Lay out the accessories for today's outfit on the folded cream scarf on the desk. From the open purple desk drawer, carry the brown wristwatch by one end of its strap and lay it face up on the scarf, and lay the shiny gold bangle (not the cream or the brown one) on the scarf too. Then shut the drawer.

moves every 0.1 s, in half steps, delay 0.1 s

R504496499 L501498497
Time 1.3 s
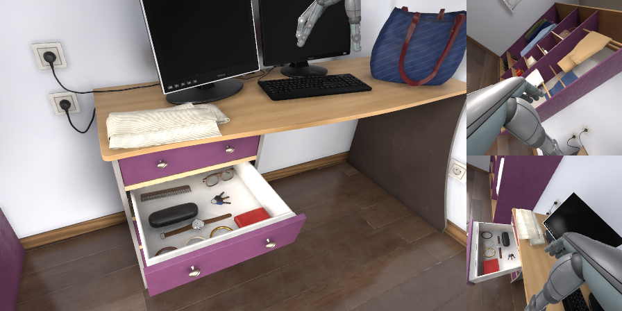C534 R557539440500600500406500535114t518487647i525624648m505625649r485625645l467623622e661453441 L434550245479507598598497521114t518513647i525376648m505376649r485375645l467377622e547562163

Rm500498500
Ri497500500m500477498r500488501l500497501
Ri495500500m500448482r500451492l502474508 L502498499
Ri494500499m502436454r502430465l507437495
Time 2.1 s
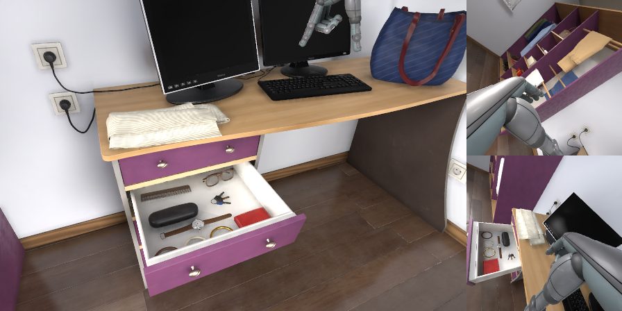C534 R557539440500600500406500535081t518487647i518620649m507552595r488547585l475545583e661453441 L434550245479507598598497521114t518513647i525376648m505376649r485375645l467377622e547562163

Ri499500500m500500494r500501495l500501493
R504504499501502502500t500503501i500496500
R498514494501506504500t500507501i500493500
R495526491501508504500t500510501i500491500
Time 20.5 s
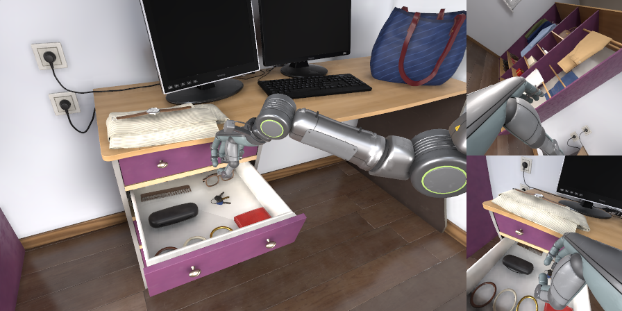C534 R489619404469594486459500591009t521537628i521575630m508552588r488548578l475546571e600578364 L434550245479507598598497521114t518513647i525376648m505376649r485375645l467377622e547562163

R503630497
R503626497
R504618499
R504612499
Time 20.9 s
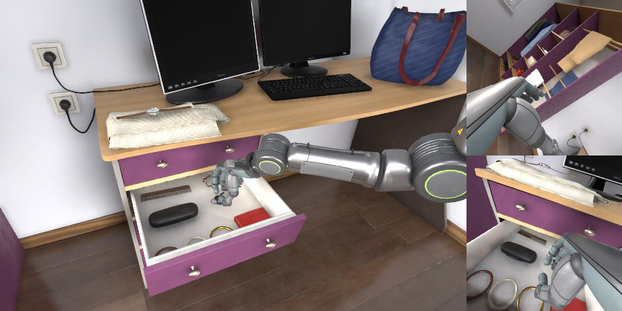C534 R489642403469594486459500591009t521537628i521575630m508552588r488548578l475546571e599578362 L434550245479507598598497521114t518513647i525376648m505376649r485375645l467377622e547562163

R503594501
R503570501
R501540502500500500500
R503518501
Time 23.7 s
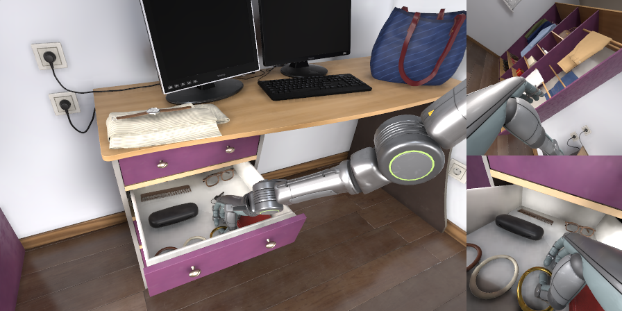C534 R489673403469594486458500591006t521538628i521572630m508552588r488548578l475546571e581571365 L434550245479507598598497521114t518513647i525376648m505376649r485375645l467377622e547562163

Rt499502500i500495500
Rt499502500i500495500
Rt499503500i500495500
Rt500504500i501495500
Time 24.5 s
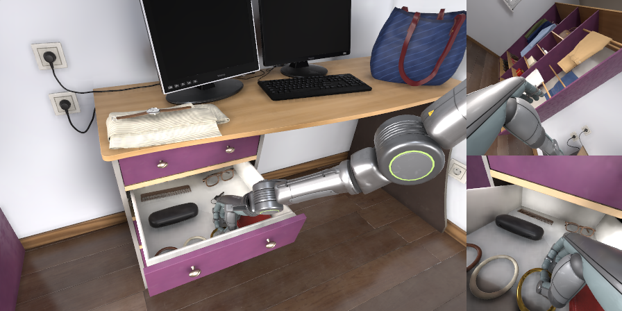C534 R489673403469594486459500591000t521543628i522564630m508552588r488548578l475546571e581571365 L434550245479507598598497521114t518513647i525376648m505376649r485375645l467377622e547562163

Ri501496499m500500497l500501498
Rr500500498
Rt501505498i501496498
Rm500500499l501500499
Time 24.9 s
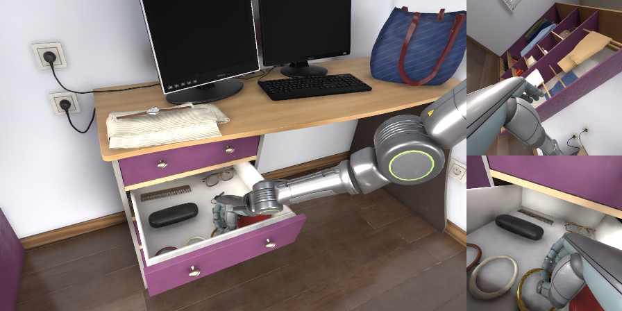C534 R489673404469594486458500591000t521543628i523563630m508552585r489548576l474547569e581571365 L434550245479507598598497521114t518513647i525376648m505376649r485375645l467377622e547562163

R502496499
R502478499
R502458499t501506498i501495498m500500499r500500499l500500499
R503432501t501507497i501494497m500500498r500501498
R502416499501500502500m500500497r499501497l500501498
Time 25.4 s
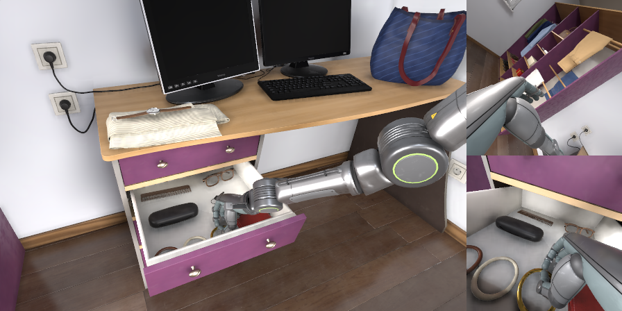C534 R489670403469594486459500591000t521543628i523563630m508552584r489548575l475547568e585573365 L434550245479507598598497521114t518513647i525376648m505376649r485375645l467377622e547562163

R502400499t501508496i501493496m500500497l500501498
R502388499501500502500t501509496i501492496r500501498l500501498
R502376499503500501500i501492495
R502370499t501510495i501491495m500500499
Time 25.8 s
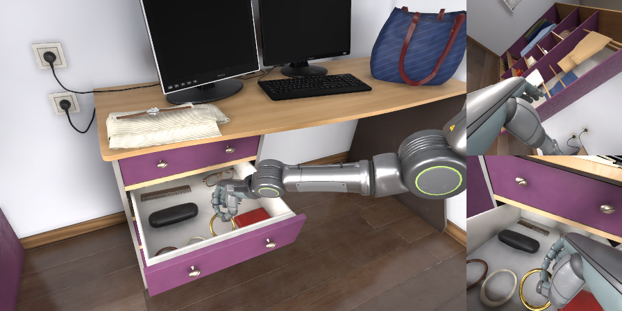C534 R489654403469594487459499591000t521544628i523563630m508552581r488549572l474548565e595577362 L434550245479507598598497521114t518513647i525376648m505376649r485375645l467377622e547562163

R500366500503500501500i502490494
R500366500t502511494
R500366500501500502500t502512494l501499500
R501366502503498501500i502489493
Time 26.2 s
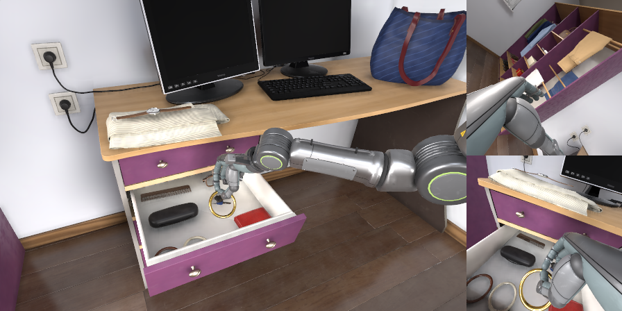C534 R489631403468594489459497591000t521544628i523563630m508552580r488550572l474548565e600579361 L434550245479507598598497521114t518513647i525376648m505376649r485375645l467377622e547562163

R501366502t502513493i502488493
R501366502503500501500
R501366502t502514492i502487491
R499366503501500502500
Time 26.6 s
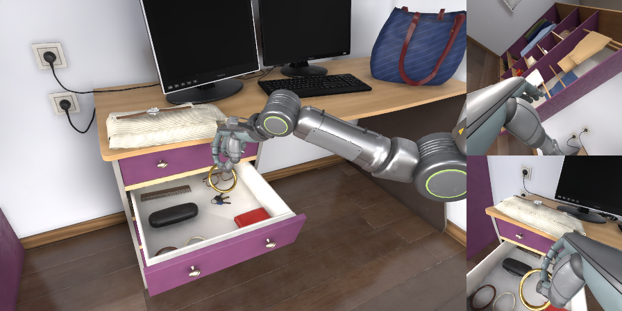C534 R489608403467594490459495591000t521544628i523563631m508552580r489550572l475548565e600578363 L434550245479507598598497521114t518513647i525376648m505376649r485375645l467377622e547562163

R494368511t502515491i502486491r499500499l500501499
R489372526
R478382547t502517490i503485490m500500499
R465400571499500498500
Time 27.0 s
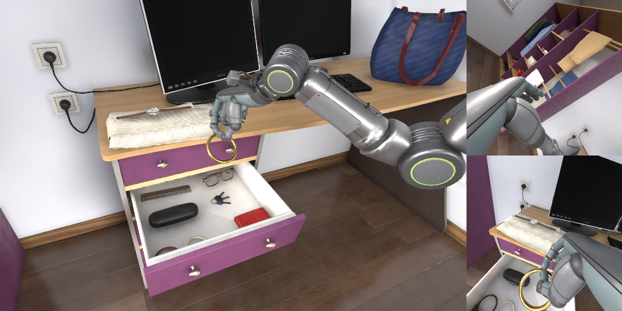C534 R488586405466594490459495591000t521544628i524563631m508552580r488550571l474548564e594575370 L434550245479507598598497521114t518513647i525376648m505376649r485375645l467377622e547562163

R454426591497500499500t502518490i502484489r500500499
R447454606495500498500t503518489m500500499l501500499
R445478613495500498500t503519489i503483488m500501498r500501498l500500498
R445496613495500498500m500501498r500501498
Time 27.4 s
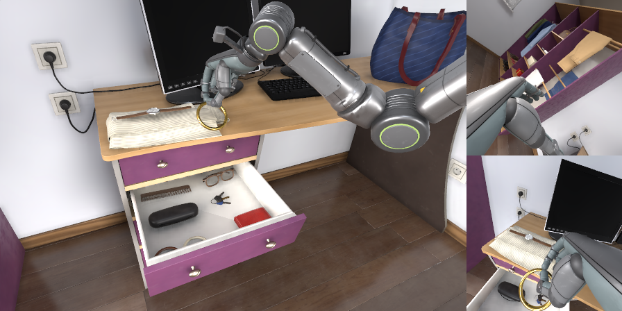C534 R481572419468594489459496591000t521544628i522563630m508552579r488549570l474549564e585564388 L434550245479507598598497521114t518513647i525376648m505376649r485375645l467377622e547562163

R451504600496500500500t503520488i504482487
R462506579
R475504552498502501500t503520487i504481486
R489502528t503521487
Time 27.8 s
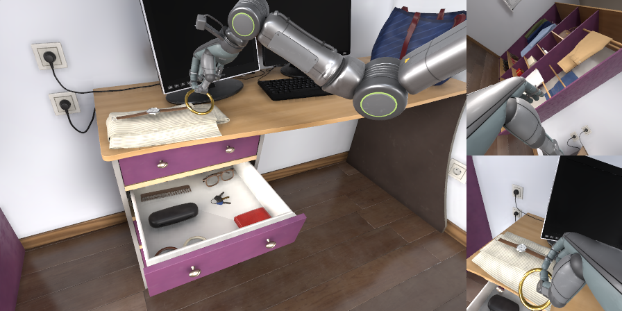C534 R472572436469594486458500591000t521544628i522563630m508553577r488550568l474549562e579553401 L434550245479507598598497521114t518513647i525376648m505376649r485375645l467377622e547562163

Ri505480486
Rt504522486i505480485m500500499l501501500
Rt503519489i504482488m500500498r500501498l500501499
Rt502515492i503486491m500501497r500501497l500501498
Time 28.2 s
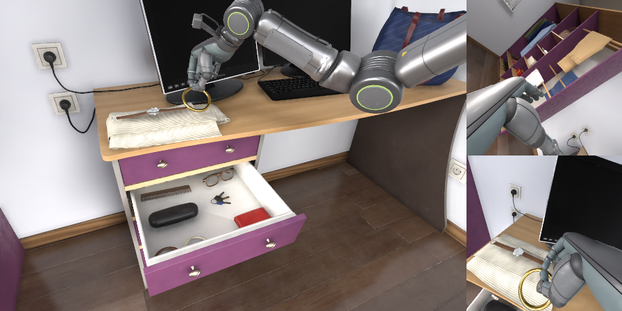C534 R470573440469594486459500591000t521544628i522563630m508553576r488550568l474549562e578551402 L434550245479507598598497521114t518513647i525376648m505376649r485375645l467377622e547562163

Rt502512493i503488493
hold
hold
R501498497
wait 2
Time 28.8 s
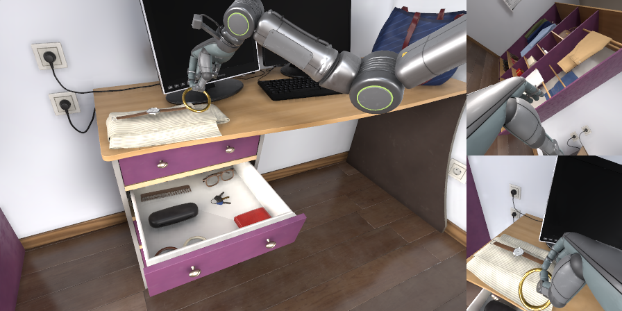C534 R470573440469594486459500591000t521544628i522563631m508554574r488551566l474550560e578551402 L434550245479507598598497521114t518513647i525376648m505376649r485375645l467377622e547562163

hold
R499518509
R495540519
R490564530
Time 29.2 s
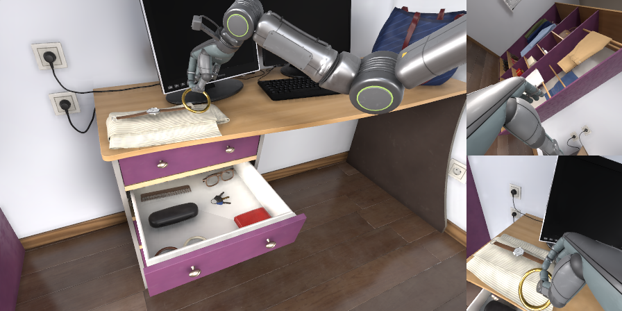C534 R470575440469594486459500591000t521544628i522563631m508554574r488551566l474550560e577551402 L434550245479507598598497521114t518513647i525376648m505376649r485375645l467377622e547562163

R487572533t502514492i503487492m500499501
R490570530t503517491i504485490
R492562524t503519489i504483488
R496552517t504521487i505480486
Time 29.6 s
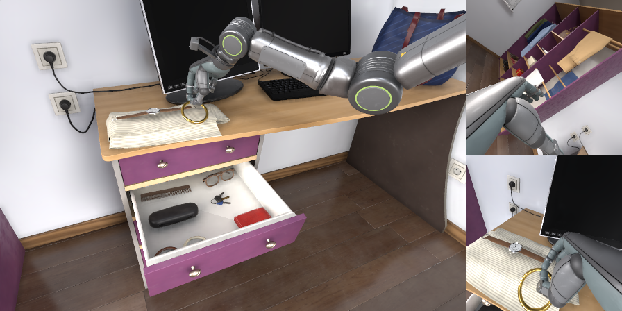C534 R467587445469594485459501591000t521544628i522563631m508553575r488551566l474550560e576551401 L434550245479507598598497521114t518513647i525376648m505376649r485375645l467377622e547562163

R498542511t503523485i505478484
R500526506t504525483i506476481
R501512504t503524484i505478483
Rt502520488i504481487m500501499r500501499
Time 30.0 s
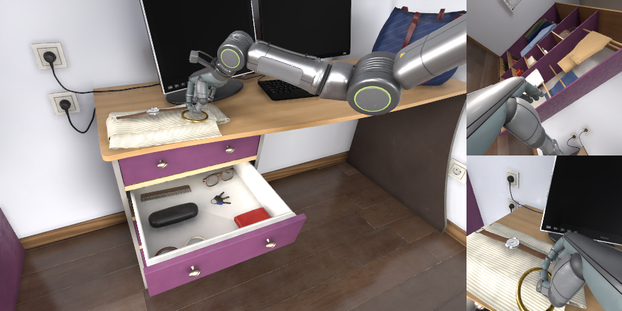C534 R466594447469594486459500591000t521545628i522563631m508553575r488551566l474550560e575551400 L434550245479507598598497521114t518513647i525376648m505376649r485375645l467377622e547562163

Rt502516491i503485490m500501498l500501499
Rt501512493i502488492
Rt501509495i502491494
Rt500503499i500496498m500500501l500499501
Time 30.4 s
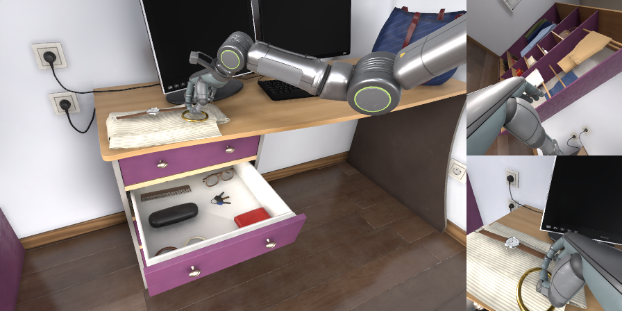C534 R466594447469594486459500591000t522544628i525563631m508554573r488552565l473551559e575551400 L434550245479507598598497521114t518513647i525376648m505376649r485375645l467377622e547562163

Rt499500500i498500500
Rt500499500
Ri499501500
Rt500499500i499502500
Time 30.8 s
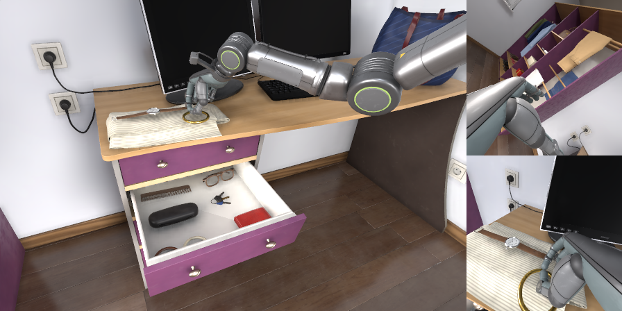C534 R466594447469594486459500591000t521543628i523563631m508554574r488552565l473550560e575551400 L434550245479507598598497521114t518513647i525376648m505376649r485375645l467377622e547562163

Rt500497500i499504500
Rt500494500i499508499m500498504r500499502l501498502
Rt500491500i499510499m500497508r500497507l501499504
Rt500494500m500498510r500496507l502498507
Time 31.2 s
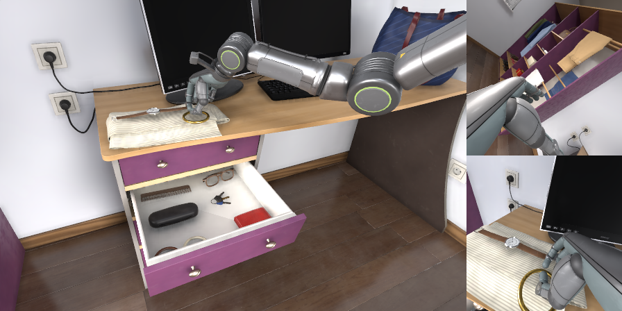C534 R466594447469594486459500591004t521539628i522570630m508553576r488551566l473548561e576551400 L434550245479507598598497521114t518513647i525376648m505376649r485375645l467377622e547562163

Rt499498500m500499508r500498507l502498506
Rt500501500m499501506r500500505l500500502
Rt500502500r500500505l500500502
Rr500500502l500500502
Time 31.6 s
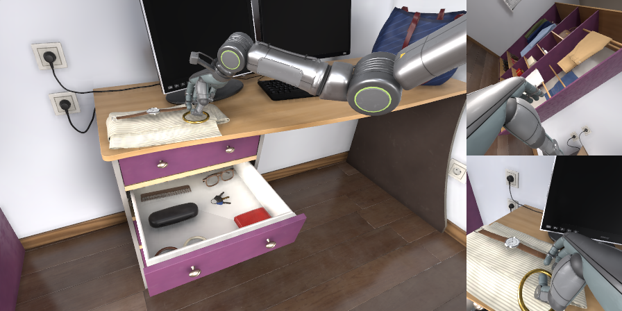C534 R466594447469594486459500591010t521536628i521575630m507552587r488548575l474547567e576551400 L434550245479507598598497521114t518513647i525376648m505376649r485375645l467377622e547562163

Rm500500501r500500502
Rr500500502l500500502
Rl501500502
hold
R502494499t500498499i500501499
R503474497t500497499i499502499
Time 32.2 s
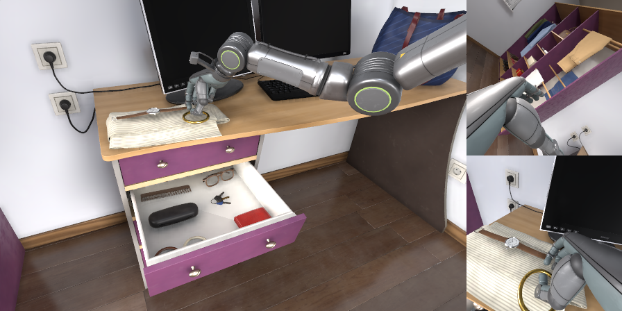C534 R466594447469594486459500591009t521537628i521576630m507552588r488548579l475547571e576551400 L434550245479507598598497521114t518513647i525376648m505376649r485375645l467377622e547562163

R508450493t499500500i500499500
R527432481504494500500t500501500i500499500
R551430465508488499500
R580448447513482499500t500501500
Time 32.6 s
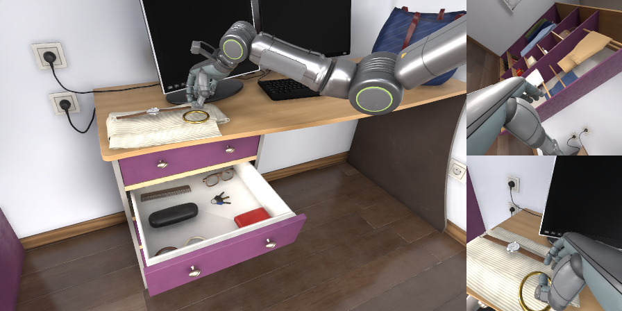C534 R469586445469594487458499591010t520536628i521576630m507552588r488548579l475547571e577551401 L434550245479507598598497521114t518513647i525376648m505376649r485375645l467377622e547562163

R601470433515478499500
R612490424516474498500
R615500421516472498500
R614508417516470498500
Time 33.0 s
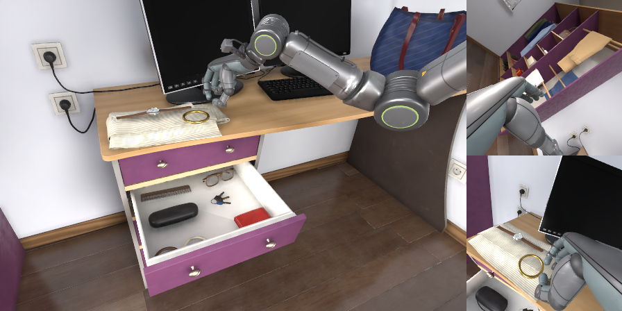C534 R485581435471595492446490584009t520537628i521576630m507552588r488548579l475547571e593560400 L434550245479507598598497521114t518513647i525376648m505376649r485375645l467377622e547562163

R611518414518470497500
R605528410519468499500
R600538410521468498500
R593550408521468498500
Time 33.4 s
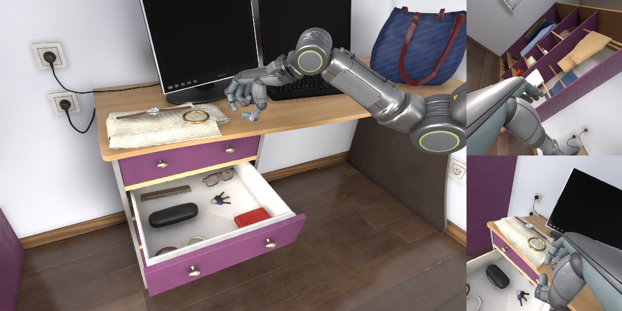C534 R504584420472596499433481571009t520537628i521576630m507552588r488548579l475547571e613571392 L434550245479507598598497521114t518513647i525376648m505376649r485375645l467377622e547562163

R587560409521466498500
R580568407521466498500
R578572408523466500500
R575574407523466500500
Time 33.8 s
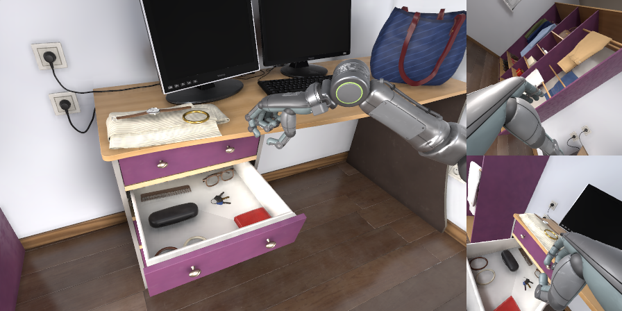C534 R519594405473596506420474554009t520537628i521576630m507552588r488548579l475547571e631579374 L434550245479507598598497521114t518513647i525376648m505376649r485375645l467377622e547562163

R576574408522466500500
R574572409521466498500
R575574411521468498500
R571578412521468498500
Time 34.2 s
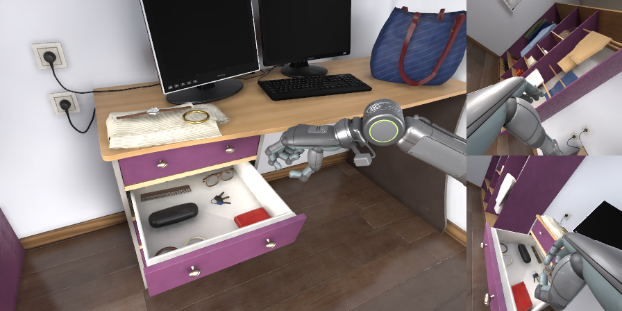C534 R531607389472595515411468532009t520537628i521576630m507552588r488548579l475547571e647582350 L434550245479507598598497521114t518513647i525376648m505376649r485375645l467377622e547562163

R571584417522466500500
R563594424522466500500
R556606435522466500500
R545616450521468498500
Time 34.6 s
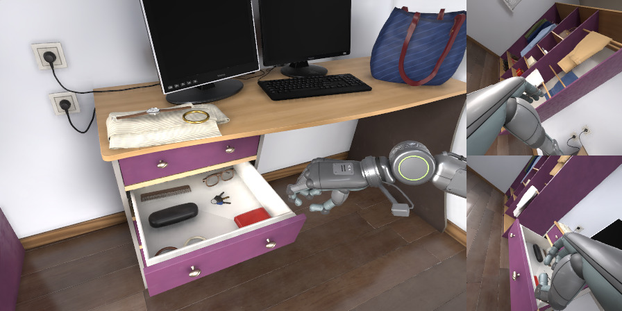C534 R543622374468592522406466509009t520537628i521576630m507552588r488548579l475547571e659579329 L434550245479507598598497521114t518513647i525376648m505376649r485375645l467377622e547562163

R536622465521470498500
R524624480516472498500
R514620492515476499500
R507602502513482499500
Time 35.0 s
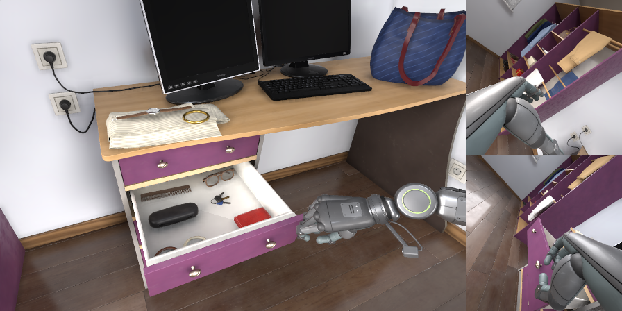C534 R548643368465590527406467488009t520537628i521576630m507552588r488548579l475547571e663577324 L434550245479507598598497521114t518513647i525376648m505376649r485375645l467377622e547562163

R504578505510486498500
R501548504
hold
R503506501500498500500
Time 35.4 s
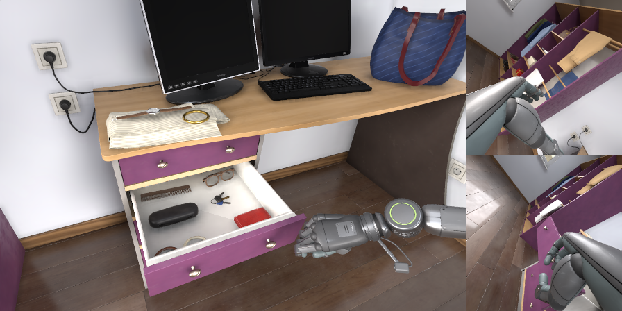C534 R548656369463588529407468479009t520537628i521576630m507552588r488548579l475547571e660579329 L434550245479507598598497521114t518513647i525376648m505376649r485375645l467377622e547562163

hold
hold
hold
L503498501
R500506500e500508500 L503504501e499508503
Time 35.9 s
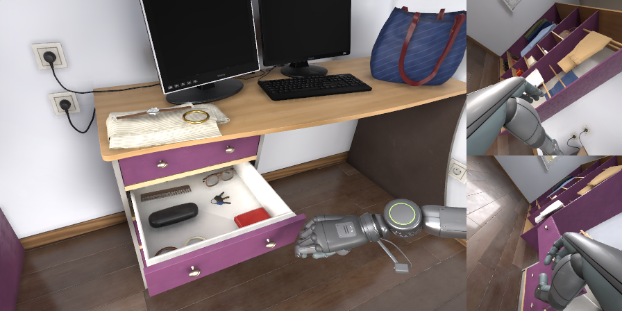C534 R548656369463588529408468479009t520537628i521576630m507552588r488548579l475547571e660579330 L434550245479507598598497521114t518513647i525376648m505376649r485375645l467377622e547562163

R500522500e500522500 L503520501e499524503
R500540500e498540501 L503538501e499540503
R503556501e496550501 L503554501e501552504
R503562501e496554501 L503560501e502556506
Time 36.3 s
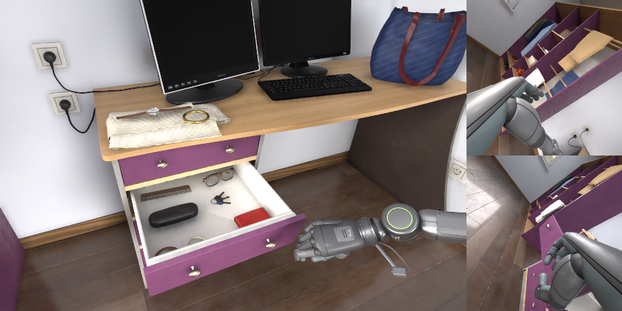C534 R548661369463588529408468479009t520537628i521576630m507552588r488548579l475547571e659582330 L434555245479507598598497521114t518513647i525376648m505376649r485375645l467377622e547565163

R503560501e496554501 L503558501e501556504
R503554501e498554501 L503552501e499554503
R503544501e503552497 L503542501e497550497
R502528499e505540496 L503526501e494538496
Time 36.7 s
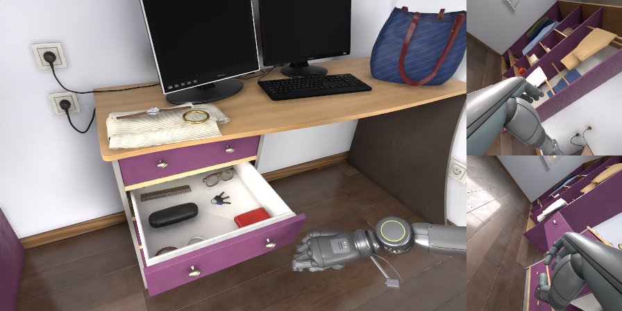C534 R548671369463588529408468479009t520537628i521576630m507552588r488548579l475547571e659591330 L434565245479507598598497521114t518513647i525376648m505376649r485375645l467377622e547575164

hold
R500502500
hold
hold
R491500521
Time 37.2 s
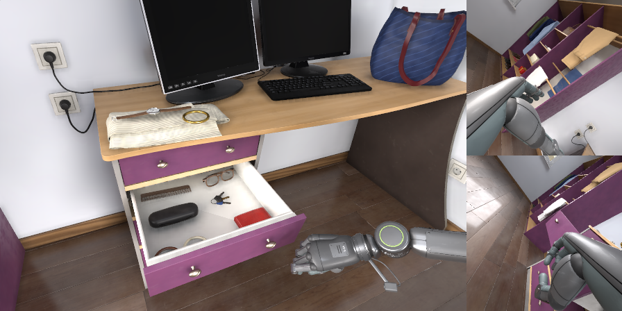C534 R548674369463588529408468479009t520537628i521576630m507552588r488548579l475547571e660596330 L434567245479507598598497521114t518513647i525376648m505376649r485375645l467377622e547580163

R481502540
R472502560
R469504570
R462500585
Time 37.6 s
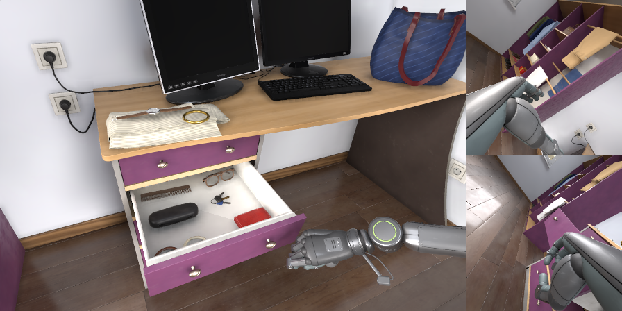C534 R545674374463588529408468479009t520537628i521576630m507552588r488548579l475547571e657597336 L434568245479507598598497521114t518513647i525376648m505376649r485375645l467377622e547580163

R456500596
R448498615l499500501
R444498622
R445498624l498500502
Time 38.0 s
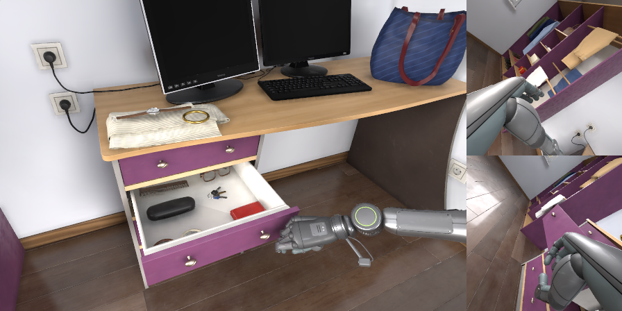C534 R539674389463588530408468478009t520537628i521576630m507552588r489548579l476546570e651599350 L434568245479507598598497521114t518513647i525376648m505376649r485375645l467377622e547580163

R445496624 L501498502
R445496624l498501502 L502498499
R445496624l497501502
R444496622
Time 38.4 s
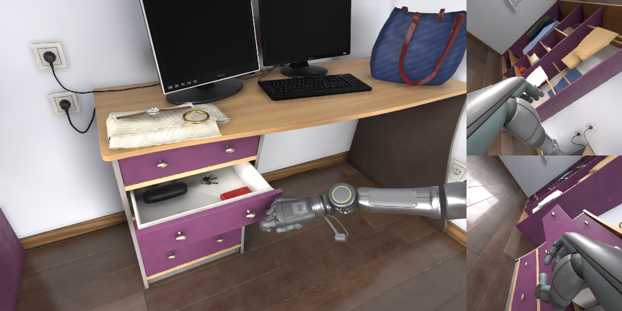C534 R530675408462588530408468478009t520537628i521576630m507552588r489548579l476546570e641598368 L434568245479507598598497521114t518513647i525376648m505376649r485375645l467377622e547580163

R444496622l497501502
R444498622
R445496618
R453496602
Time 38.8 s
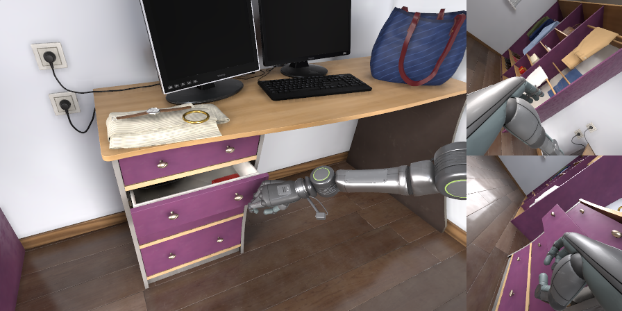C534 R521675428462587530408467479009t520537628i521576630m507552588r489548579l474546571e627593383 L434568245479507598598497521114t518513647i525376648m505376649r485375645l467377622e547580163

R461496583
R469496565l499501502 L503496501
R474496555
R476496550
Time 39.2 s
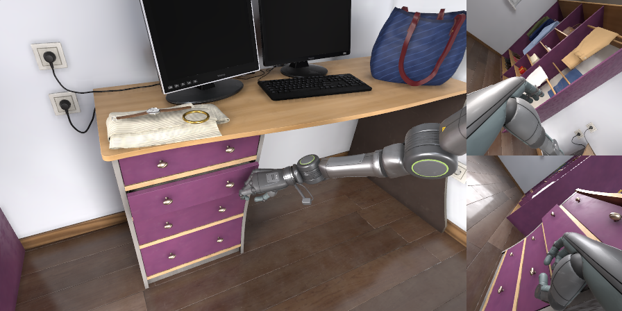C534 R515675442462587530408467479009t520537628i521576630m507552588r489548579l474546571e614588393 L434568245479507598598497521114t518513647i525376648m505376649r485375645l467377622e547580163

R479496547l499501502
R483496534
hold
R493494516495500498500
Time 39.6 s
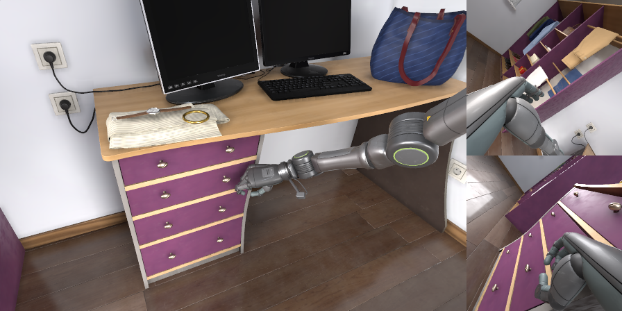C534 R512675448462587531408467478009t520537628i521576630m507552588r489548579l475546571e605584397 L434567245479507598598497521114t518513647i525376648m505376649r485375645l467377622e547580163

hold
hold
R503494492492500497500r501500500l498501503
R514492471490504497500t500497500i499502500l497501503
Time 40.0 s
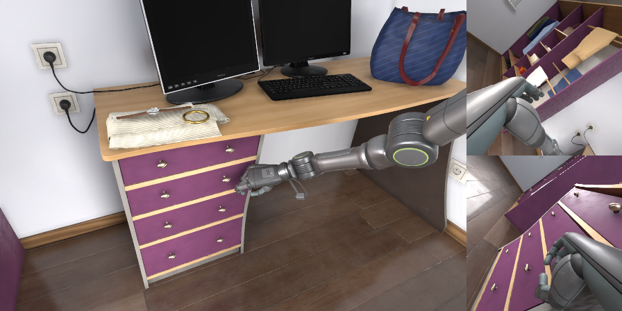C534 R512675448461587532408467478009t520537628i521576630m507552588r489548579l475546571e605584397 L434567245479507598598497521114t518513647i525376648m505376649r485375645l467377622e547580163

R525486454487514501500t500494500i499505500
R533482447482526505500t500490502i499508500l498500500
R530476456484532508500t499489502i499510500l501500499
R523474470485534510500t498489504i498511504 L502498499
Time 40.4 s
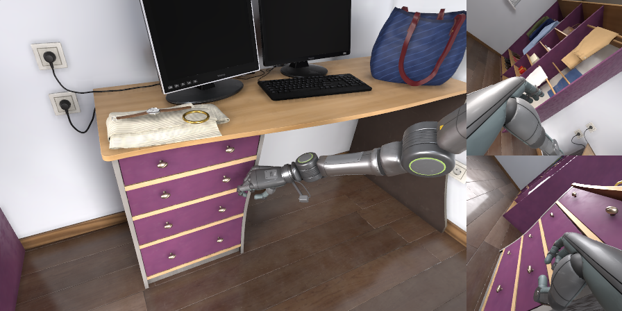C534 R515673442464588530407466487017t520531628i520581630m507552588r489548579l472547574e616589392 L434567246479507598598497521114t518513647i525376648m505376649r485375645l467377622e547580163

R518476476487530509500t495490509i498510509r499500500l502500499 L502500499
R513482484490526506500t496490513i498510513l502499498 L501500502
R511484489491520505500t499494510
R509486490493518505500t499498505
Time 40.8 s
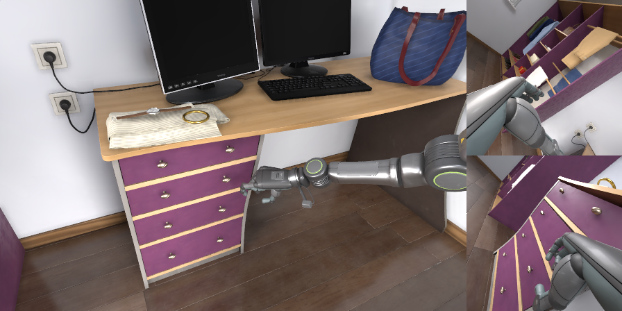C534 R519670438465589529408462507039t516517638i518595639m507552588r489548579l474547572e626592385 L434568245479507598598497521114t518513647i525376648m505376649r485375645l467377622e547580163

R509486490493516505500t500501501
R509486490493516505500t500501500 L502496499
R510486492493516505500t502499500
R510488492495516504500
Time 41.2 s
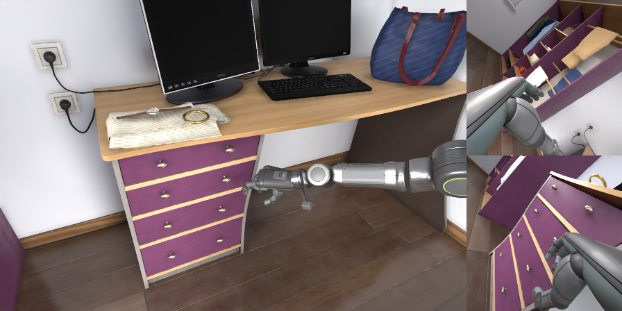C534 R520668436466589529410460518042t516515643i517598644m507552588r489548579l475546571e630594382 L434568245479507598598497521114t518513647i525376648m505376649r485375645l467377622e547580163

R510490492495514504500
R507488491495514504500
R507488491493514505500
R509488490493516505500
